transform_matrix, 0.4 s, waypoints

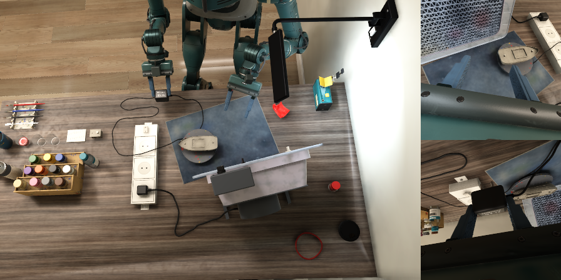R 415 -138 878, 68 16 -71, -24 97 -1, 51. L 458 168 924, 80 -15 -58, -18 -98 0, 68. Base. Camera 936 259 2039, -30 -14 -94, -21 97 -7
right matrix: -0.692 -0.240 0.681 0.415 -0.176 0.971 0.163 -0.138 -0.700 -0.007 -0.714 0.878; gripper: 0.051
left matrix: 0.569 -0.184 0.801 0.458 -0.104 -0.983 -0.152 0.168 0.816 0.004 -0.578 0.924; gripper: 0.068
base: 0.000 0.000 0.000

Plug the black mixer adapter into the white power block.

right matrix: -0.692 -0.239 0.681 0.415 -0.176 0.971 0.162 -0.138 -0.700 -0.008 -0.714 0.879; gripper: 0.041
left matrix: 0.568 -0.185 0.802 0.458 -0.103 -0.983 -0.154 0.168 0.816 0.005 -0.577 0.924
base: 0.000 0.001 -0.030
